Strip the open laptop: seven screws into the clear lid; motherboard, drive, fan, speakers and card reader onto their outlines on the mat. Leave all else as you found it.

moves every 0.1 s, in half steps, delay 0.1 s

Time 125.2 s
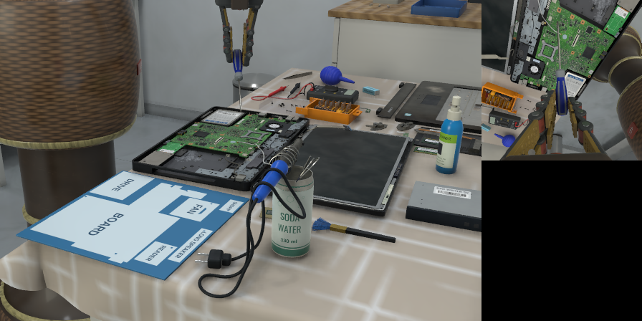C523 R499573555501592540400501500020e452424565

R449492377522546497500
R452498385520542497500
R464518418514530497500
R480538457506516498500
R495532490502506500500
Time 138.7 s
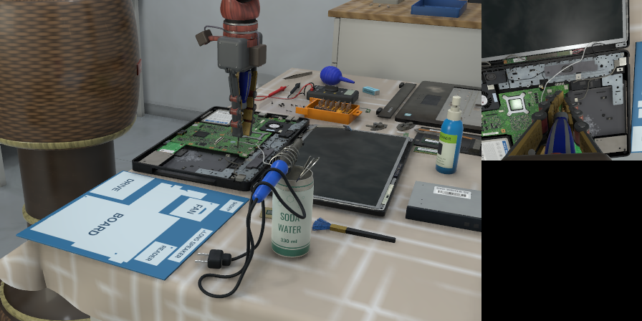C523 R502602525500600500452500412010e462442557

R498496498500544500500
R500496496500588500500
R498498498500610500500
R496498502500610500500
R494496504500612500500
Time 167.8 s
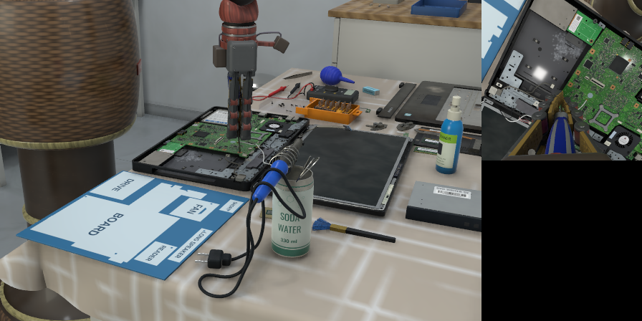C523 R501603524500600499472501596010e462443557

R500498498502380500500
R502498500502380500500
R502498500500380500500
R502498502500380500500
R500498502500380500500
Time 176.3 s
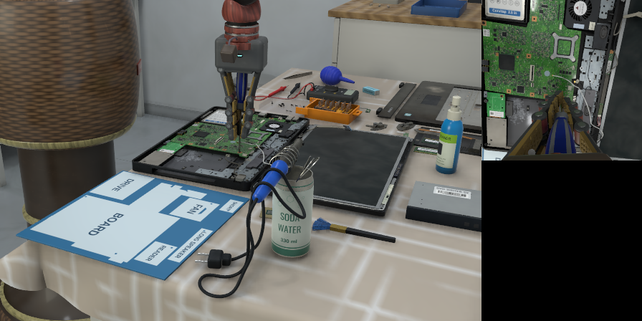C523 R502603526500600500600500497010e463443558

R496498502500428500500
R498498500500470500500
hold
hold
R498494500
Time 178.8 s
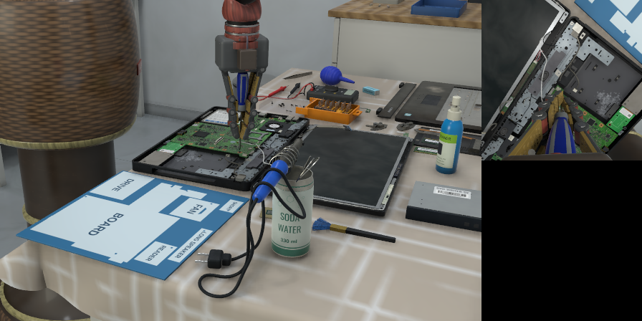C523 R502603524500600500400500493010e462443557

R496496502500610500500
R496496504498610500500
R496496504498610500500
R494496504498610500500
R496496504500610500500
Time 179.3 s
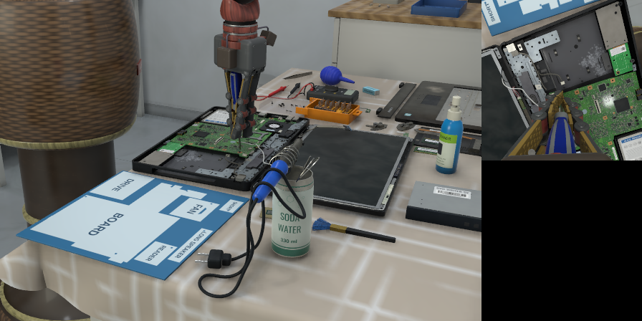C523 R501603524500600500431500572010e462443557

R496496504500612500500
R498496506498604500500
R498496504498568500500
hold
hold
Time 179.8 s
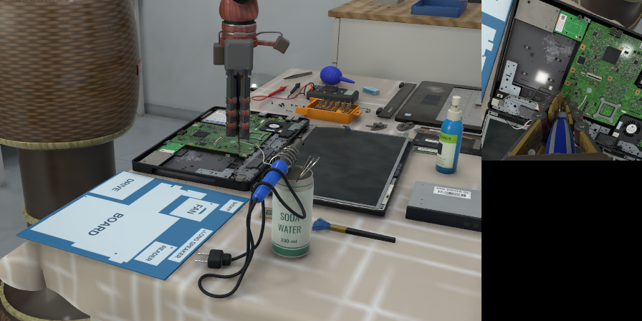C523 R501603525500600500502500600010e462442557

R498496502500500500500
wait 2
R498498502
R498500502
hold
R500500502
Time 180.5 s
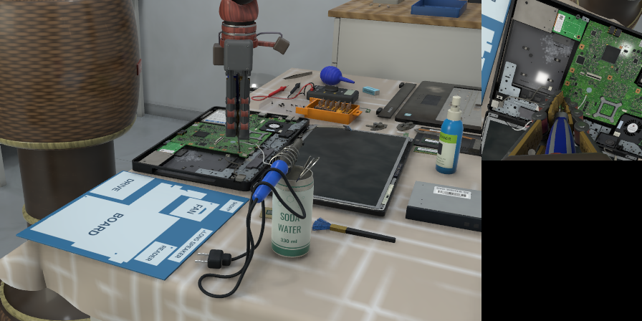C523 R501603525499600500502500600010e462443557

R498500502
R498500504
hold
hold
R498500500500454500500
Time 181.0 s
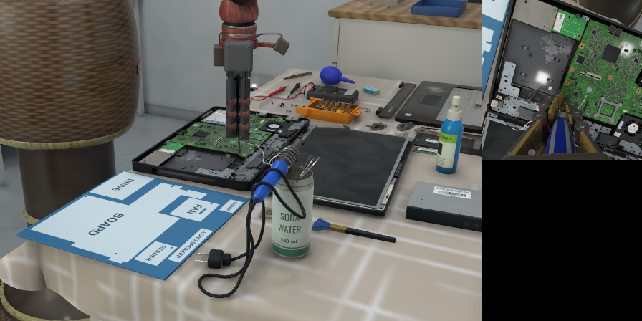C523 R501603525500600500502500600010e462443557

R498498498502408500500
R498498498502382500500
R498498498500380500500
R500498498500380498500
R500498500500380500500
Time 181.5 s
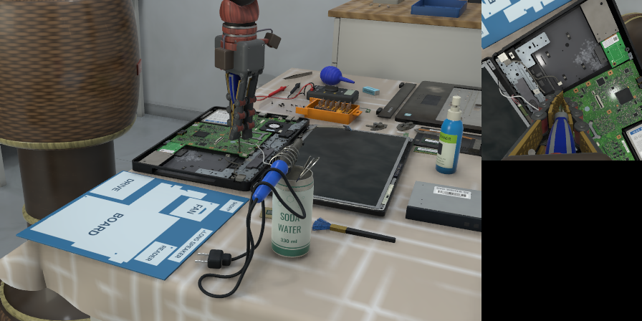C523 R501603524500600500428500570010e462443557

R500498500500380500500
R502498500500380500500
R502498502502380500500
R502498502500380500500
R502498502500380500500
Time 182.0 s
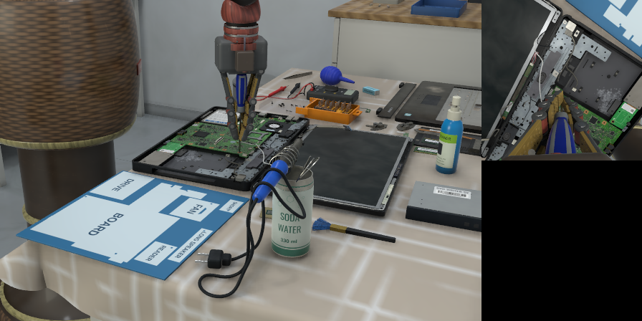C523 R502603524500600500404500472010e462443557

R502498504500380500500
R502498504500380500500
R500498504500380500500
R500498506500380500500
R500498506500380500500
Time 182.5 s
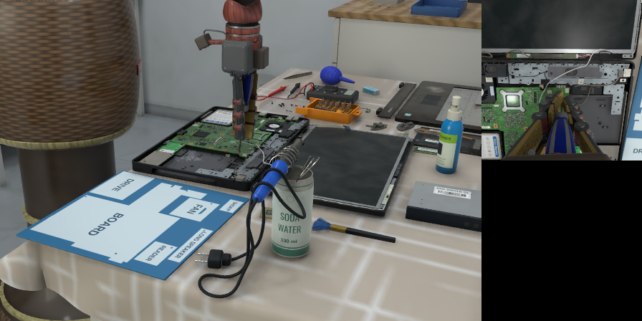C523 R503603524500600500476500403010e463443557

R500498506502380500500
R498498506502380500500
R496498506500380498500
R496498506500380498500
R496498504500382500500
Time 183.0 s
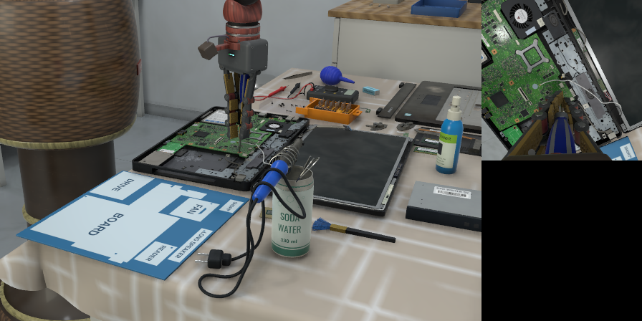C523 R503603525500600500579500439010e463443558

R496498504500382500500
R494498504500380500500
R494498502500386500500
R496498502500426500500
hold
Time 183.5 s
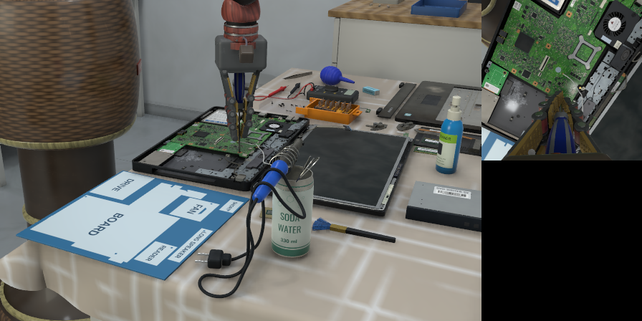C523 R502603526500600500596501527010e462443558

hold
R498498502500500500500
hold
hold
R500494502
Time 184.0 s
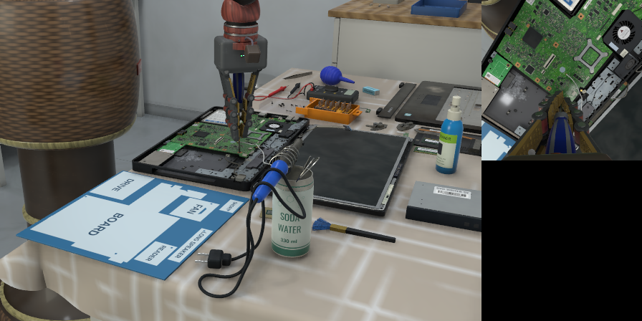C523 R502603526499600500596501529010e462443558

R500494500500526498500
R502494500500570498500
R502494500500606500500
R504494500500618500500
R504496498500620500500
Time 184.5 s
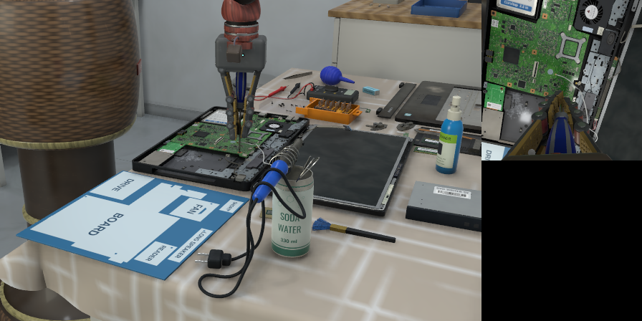C523 R503603525500600500595500468010e462443558

R500496498500620500500
R500496498500620500500
R498496498500618500500
R498496498500618502500
R498496498500620502500
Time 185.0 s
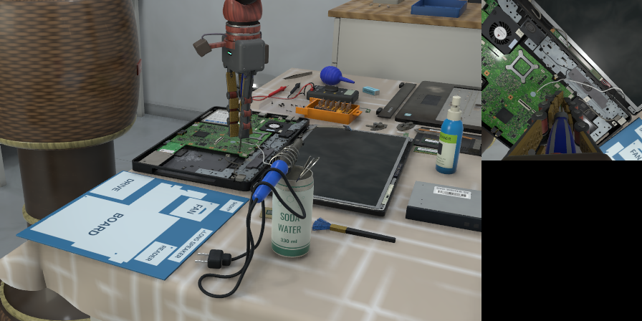C523 R503603525500600500530500405010e462443557

R498496498498620500500
R496498498498620500500
R496496500500620500500
R494496500500620500500
R494496500500620500500
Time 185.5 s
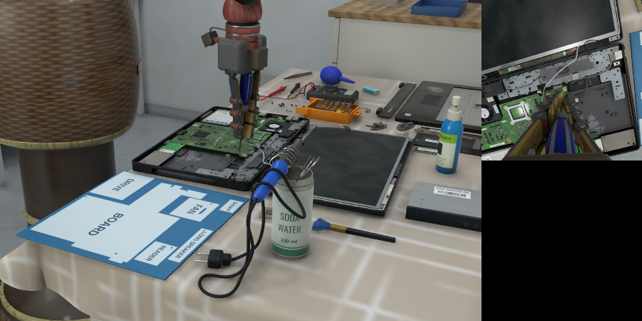C523 R503603524500600500425500434010e462443557

R494498500500620500500
R494496502498620500500
R494496502498620500500
R494496504500620500500
R496496504500620500500
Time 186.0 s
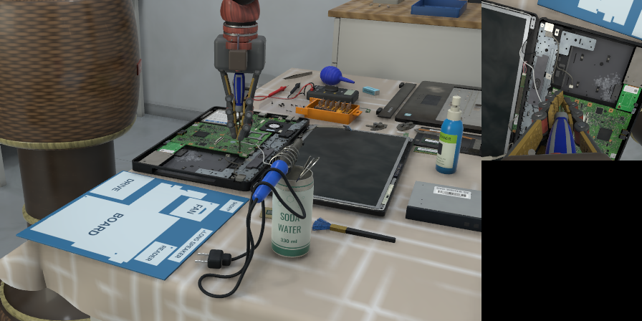C523 R502603524500600500402500521010e462443557

R496496504500620500500
R496496504498620500500
R496496506498620500500
R498496506500620500500
R500498504500594500500
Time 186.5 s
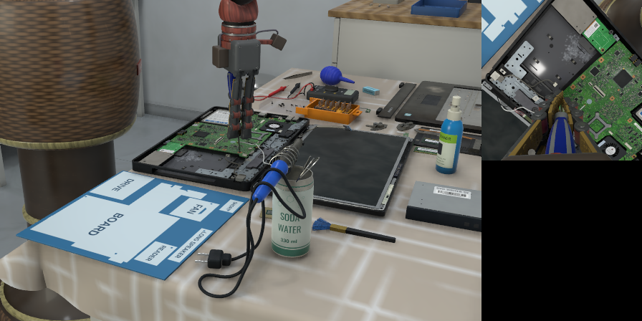C523 R501603525500600500480500598010e462442557

R500498502500550500500
R498500502
hold
R498500502500474500500
R498500500500430500500
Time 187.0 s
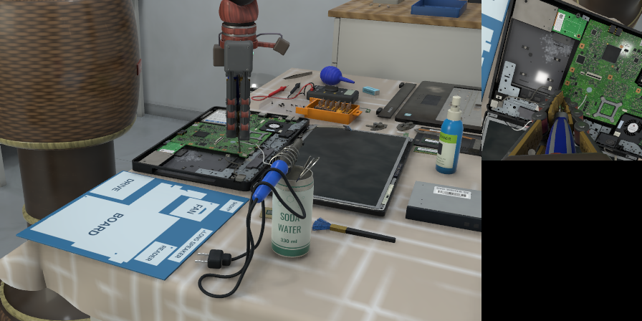C523 R501603525500600500501500600010e462443557

R498500500500396500500
R498500498500382500500
R498500498500378500500
R500500500500378500500
R500500500500378500500
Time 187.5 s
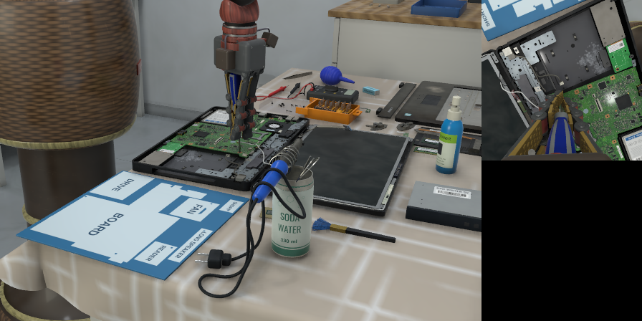C523 R501603524500600500421500562010e462443557

R500500500502378500500
R502500502502378500500
R502500502500380500500
R500500504500378500500
R500500504500378500500
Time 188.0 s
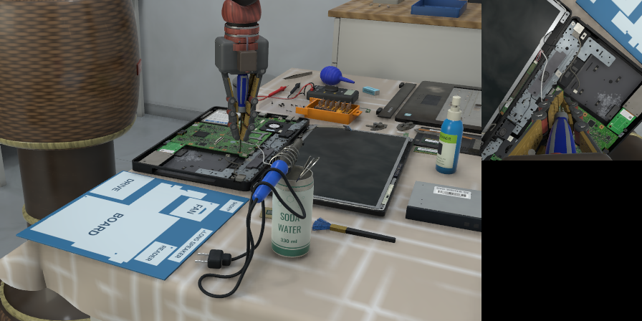C523 R502603523500600500407500463010e462443557

R500498506500378500500
R500498506500380500500
R500500506500378500500
R500500506500380500500
R498500506500380500500
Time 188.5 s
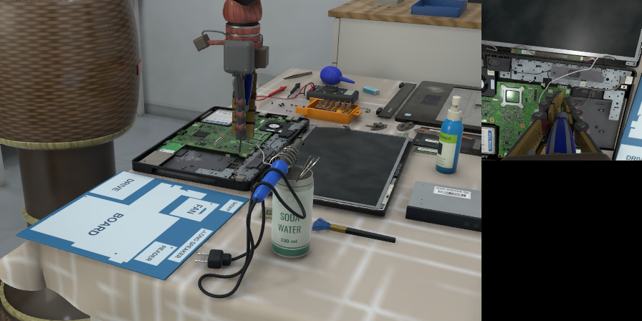C523 R503603524500600500486500401010e463443557

R498500506500380500500
R496500506500380500500
R496500506500380500500
R494498506500380500500
R494498506500380500500
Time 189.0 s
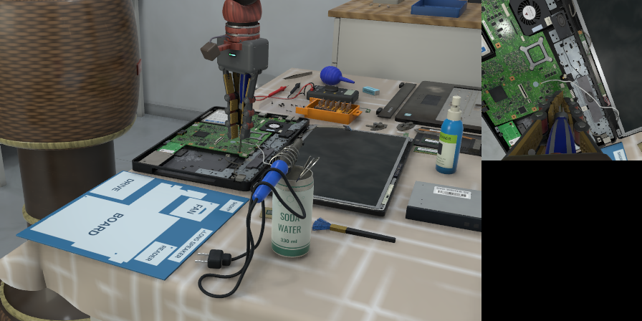C523 R503603525500600500579500438010e463443557

R494498504500380500500
R494498504500380500500
R494498502500404500500
R496498502500450500500
hold
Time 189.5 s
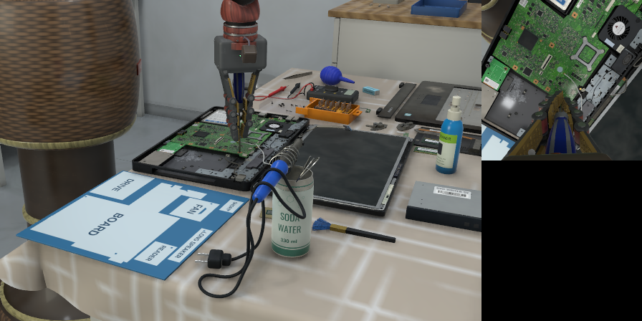C523 R502603526500600500596500528010e462443558

hold
R498496502500500500500
R500494502500508500500
R502494502500544500500
R502494500500582500500
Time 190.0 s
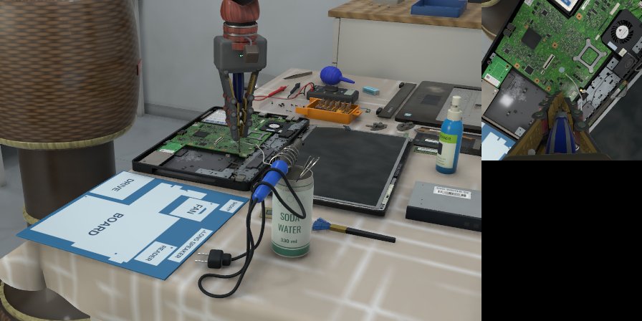C523 R502603526500600500598500518010e462443558

R502494500500606500500
R502494500498610500500
R502496500498610500500
R500496498500610500500
R500496498500610500500
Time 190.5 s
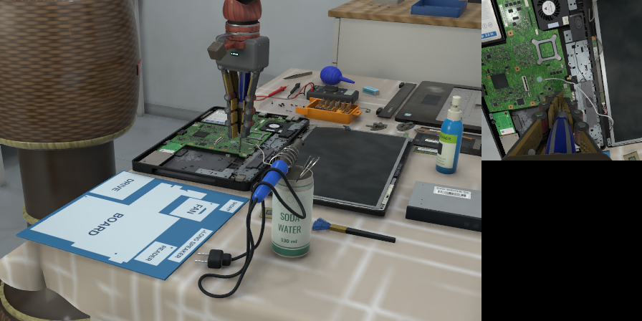C523 R503603525500600500573500431010e462443558

R500496498500610500500
R500498498500610500500
R498496498500610500500
R496496498500612500500
R496496498500612500500
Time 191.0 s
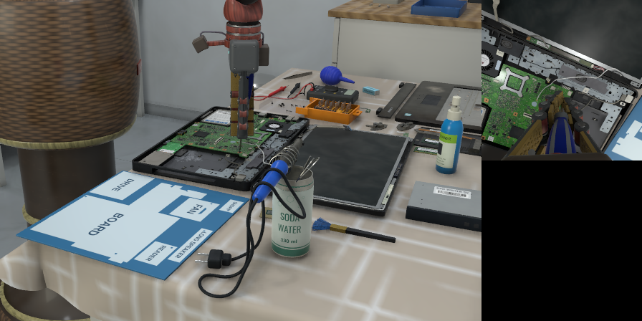C523 R503603524500600500495500400010e462443557

R496496498500610500500
R496496498500610500500
R496496500500610500500
R494496500498610500500
R494496502498610500500
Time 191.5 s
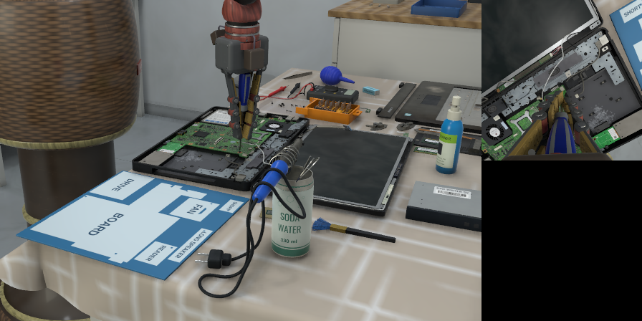C523 R503603524500600500415500448010e462443557

R494496502500610500500
R494496504500612500500
R496496502500612500500
R496498504500610500500
R496496504500610500500
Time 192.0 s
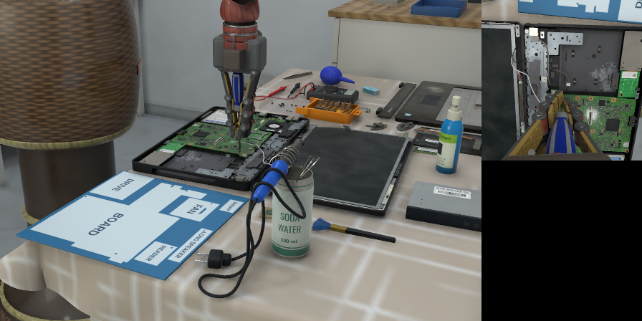C523 R502603524500600500409500541010e462443557

R494496506500610500500
R496496506498610500500
R498498506498610500500
R500498504500604500500
R500498504500568500500
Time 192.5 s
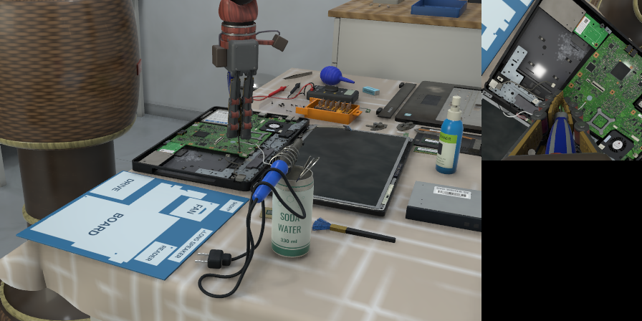C523 R501603525500600500481500598010e462443557

R498498502500528500500
hold
R496500502500494500500
R498500500500454500500
R498500500500410500500
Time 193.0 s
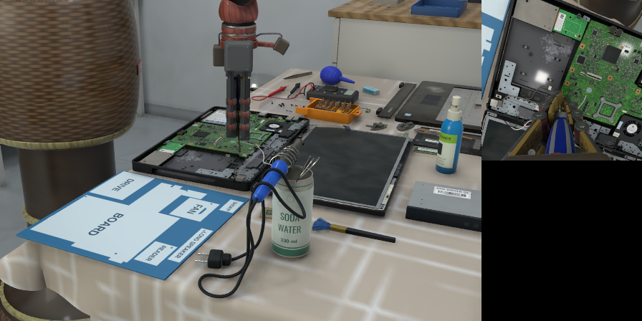C523 R501603525500600500498500600010e462443557

R498500498500384500500
R498500498500380500500
R500500498500378500500
R500500500500378500500
R500500500500378500500
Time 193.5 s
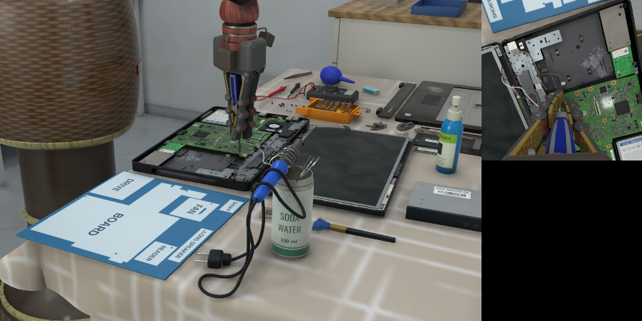C523 R502603524500600500410500544010e462443557

R500500500500378500500
R502500502500378500500
R502500502500380500500
R502500504500380500500
R500500504500378500500
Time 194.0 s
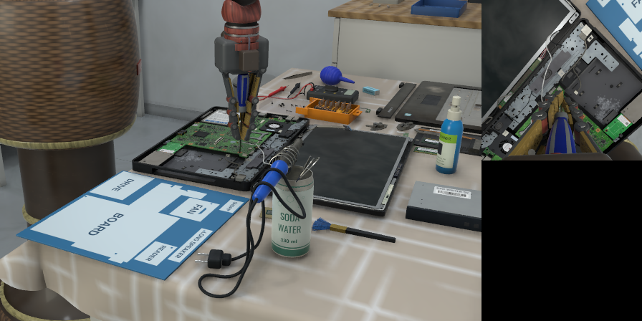C523 R503603524500600500411500454010e462443557

R500500504500378500500
R500500504500378500500
R500500506500378500500
R498500506500378500500
R498500508500378500500
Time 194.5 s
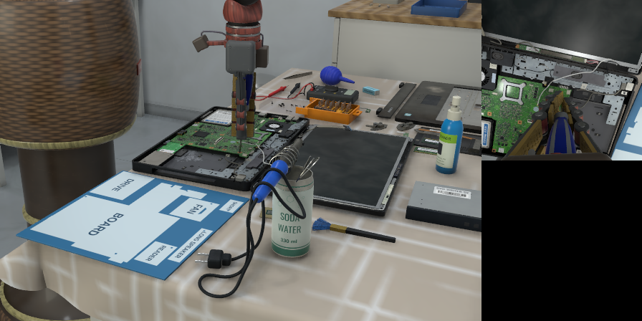C523 R503603524500600500506500400010e463443557

R496500508500378500500
R496500508500378500500
R494500506500378500500
R494500506500378500500
R494500504500378500500
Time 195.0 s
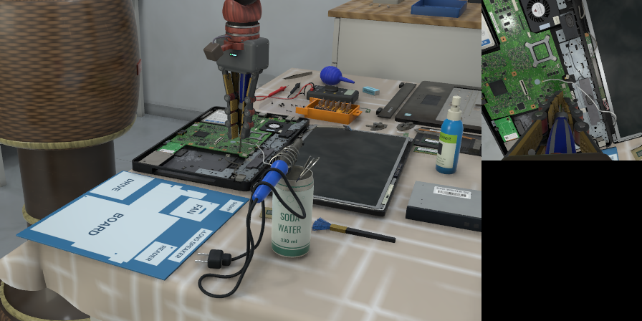C523 R503603525501600500590499456010e462443558

R494500504500378502500
R494498504500386502500
R494498504500426500500
R496498504500468500500
Re515500487
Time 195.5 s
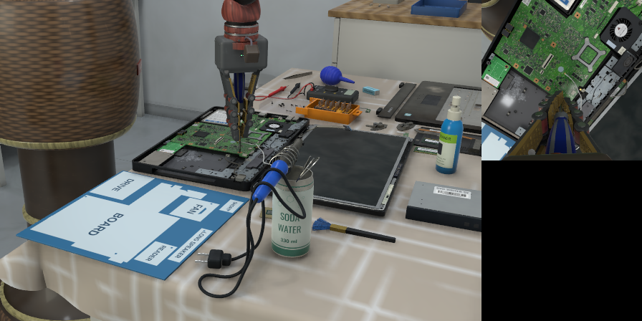C523 R502603526500600499596500528010e462443558

R498500502
hold
hold
R498496500
R500494500500508498500
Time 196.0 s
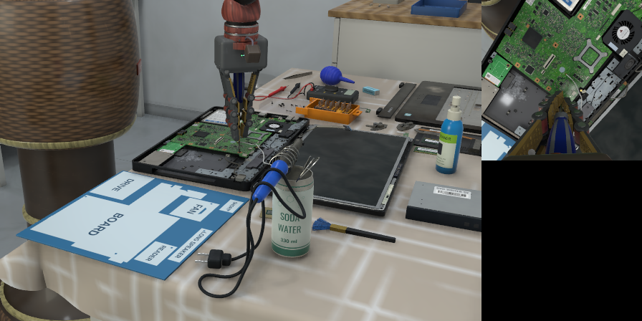C523 R502603526499600500596501529010e463442557

R500494500500546498500
R502494502500590500500
R502494502500614500500
R504494500500618500500
R502496498500620500500
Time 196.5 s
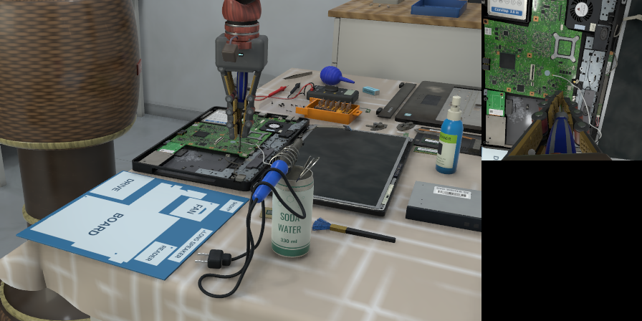C523 R503603526500600500591500459010e463442557

R500498498500620500500
R500498498500620500500
R500496498498620500500
R498494498500620502500
R498496498500620500500
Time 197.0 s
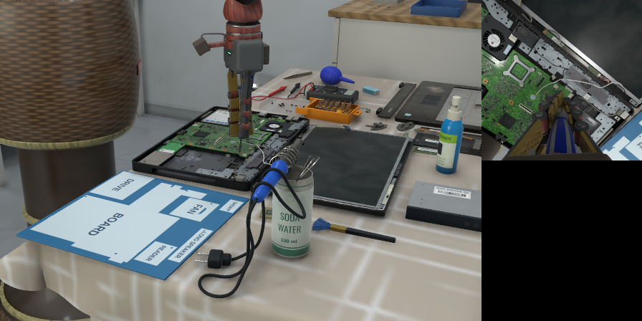C523 R503603525500600500520500402010e463443557

R496496498500620500500
R496496498500620500500
R496496498500618500500
R496496498500618500500
R494496500498620500500
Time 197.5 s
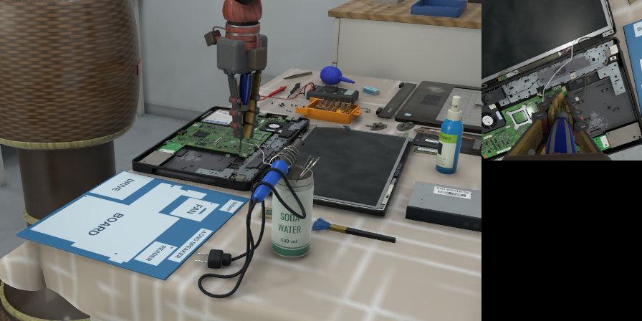C523 R503603524500600500419500441010e463443556

R494496502498620500500
R494496504500620500500
R494496504500620500500
R494496502500620500500
R494496504500620500500
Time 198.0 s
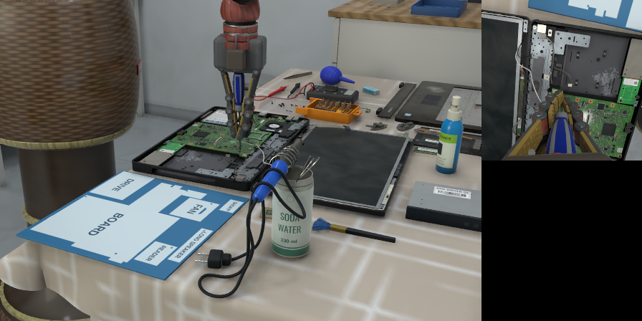C523 R502603524500600500405500531010e462442556

R496496504500620500500
R496496506498620500500
R498498506498620500500
R498498506500612500500
R498498504500574500500
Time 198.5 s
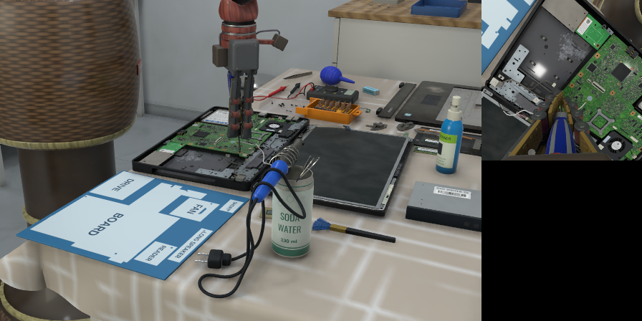C523 R501603525500600500488500599010e462442557

R498500502
hold
R498500502500492500500
R498500502500454500500
R498500500500410500500
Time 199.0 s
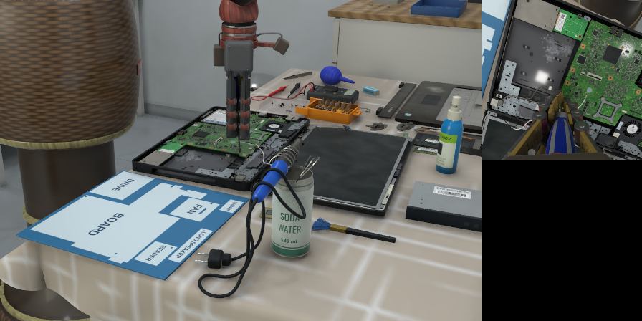C523 R501603525500600500491500600010e462442557

R498500498500386500500
R498500498502380500500
R500500498502378500500
R500500500500378500500
R500500500500378500500
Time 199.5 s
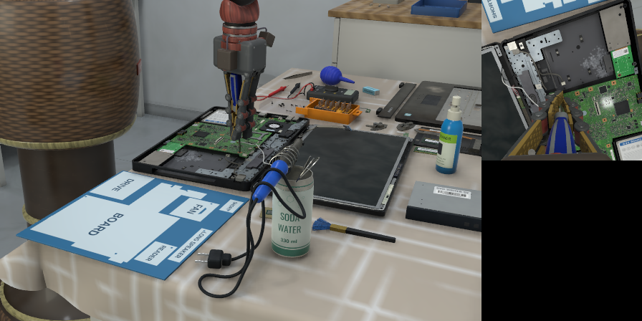C523 R502603524500600500410500544010e462443556

R502500502500378500500
R502500502500378500500
R502500504500378500500
R500500504502378500500
R500500504502378500500
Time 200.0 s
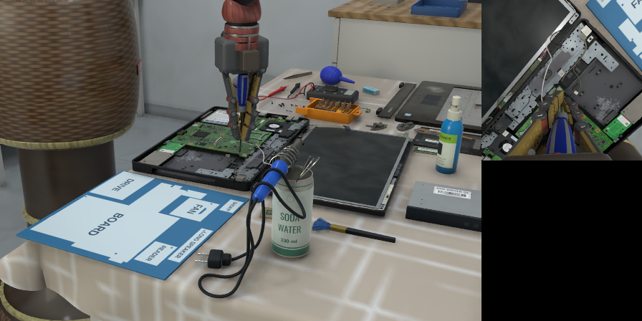C523 R503603524500600499411500454010e463443556

R500500504502378500500
R500498506500378500500
R500498506500378500500
R498500506500378500500
R498500506500380500500
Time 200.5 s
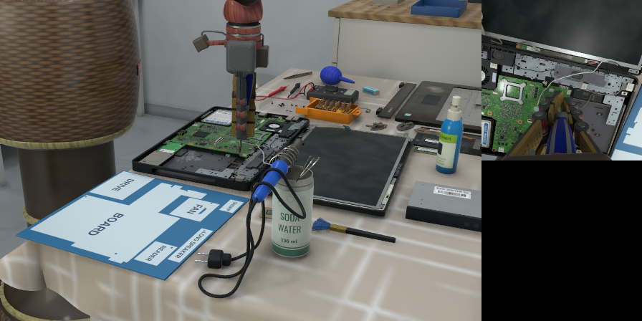C523 R503603524500600500496500400010e463443557

R496500506500380500500
R496500506500378500500
R494500506500378500500
R494498506500380500500
R494498504500380500500
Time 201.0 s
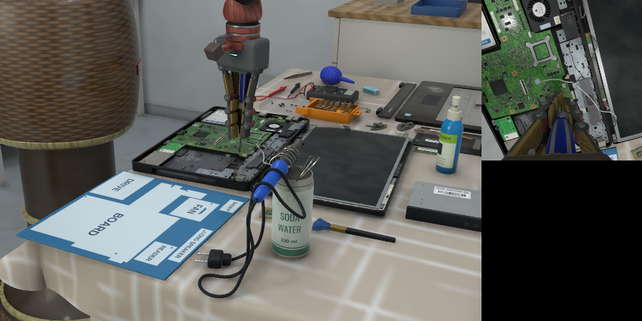C523 R503603525500600500585500447010e463443557

R494498504500378500500
R494498502500386500500
R496500502500426500500
hold
hold
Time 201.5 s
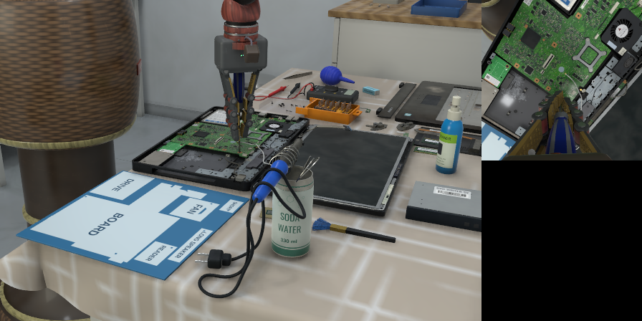C523 R502603526500600500596500529010e463443557

hold
R498496502
R498494502500508500500
R500494502500542500500
R502494502500582500500
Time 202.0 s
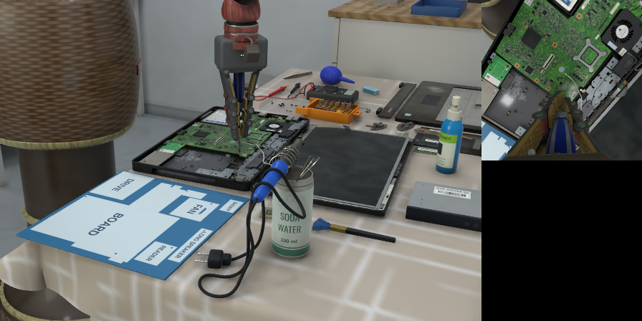C523 R502603526500600500597501525010e463442557

R502494500500606500500
R502496500498610500500
R502496498498610500500
R502496500500610500500
R500496498500612500500
